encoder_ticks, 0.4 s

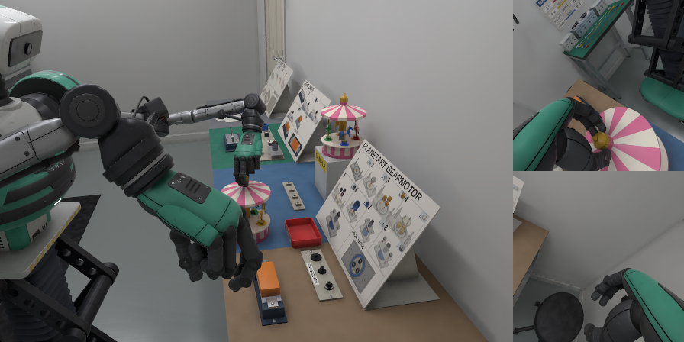R joints 133 77 -109 102 -98 78 -146, 498 -401 1209, -1 -1 -100, 98 -18 -1, 34, tips 15 22 124, 24 72 126, 6 71 125, -10 40 66, -21 39 60. L joints 56 47 -40 73 98 -100 -85, 496 282 993, 1 0 -100, 24 97 0, 24, tips 15 -27 124, 24 -67 125, 6 -67 125, -10 -41 57, -22 -41 52. Torso joints 322. Base. Camera 561 -768 1512, -3 90 -43, 100 1 -4
3563,2928,812,3204,931,2936,384,34,15,22,124,24,72,126,6,71,125,-10,40,66,-21,39,60,2691,2580,1598,2873,3158,906,1083,24,15,-27,124,24,-67,125,6,-67,125,-10,-41,57,-22,-41,52,322,0,0,2048

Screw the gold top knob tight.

3561,2928,811,3203,931,2934,383,34,15,22,124,24,72,126,6,71,125,-10,40,65,-21,39,60,2521,2755,1665,3145,3093,1246,1596,26,15,-26,124,24,-68,125,6,-67,125,-10,-40,63,-21,-39,57,323,0,0,2048
